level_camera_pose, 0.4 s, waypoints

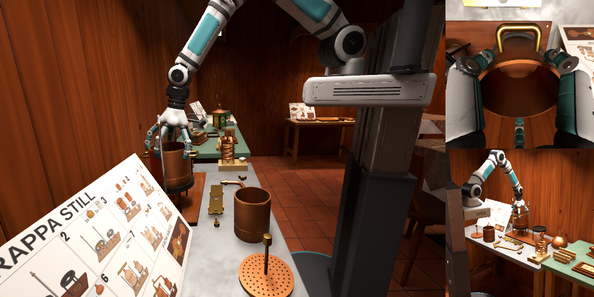R -190 192 695, -20 98 -5, -79 -18 -59, 138, tips 0 -77 148, 73 -24 147, 45 62 147, -46 62 147, -72 -24 147. Base. Camera 425, 0 26 96, 100 2 0
R452548424480598495421482441138t500500500i500500500m500500500r500500500l500500500 B500500500

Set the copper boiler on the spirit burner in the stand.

R452547424481598496421482441156t500490499i511496500m506509500r493509500l489497500
